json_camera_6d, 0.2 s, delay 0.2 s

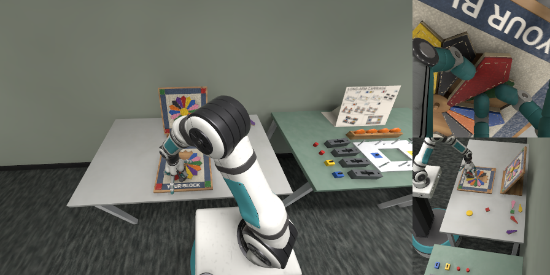R -168 217 815, 0 64 76, -90 -33 28, 29, tips 0 -23 133, 104 -34 136, 14 19 133, -12 17 132, -103 -34 137. Base. Camera 797, 0 -66 -75
{"arm": {"position": [-0.168, 0.217, 0.815], "rotation": [-0.432, 0.689, -0.582, -0.902, -0.332, 0.277], "gripper": 0.029, "thumb": [0.000, -0.023, 0.133], "index": [0.104, -0.034, 0.136], "middle": [0.014, 0.019, 0.133], "ring": [-0.012, 0.017, 0.132], "little": [-0.103, -0.034, 0.137]}, "base": [0.000, 0.000, 0.000]}

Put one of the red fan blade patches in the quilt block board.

{"arm": {"position": [-0.166, 0.219, 0.829], "rotation": [-0.440, 0.683, -0.583, -0.898, -0.329, 0.292], "gripper": 0.025, "thumb": [0.000, -0.022, 0.132], "index": [0.105, -0.034, 0.136], "middle": [0.013, 0.016, 0.132], "ring": [-0.012, 0.016, 0.132], "little": [-0.103, -0.034, 0.137]}, "base": [0.000, 0.000, 0.000]}
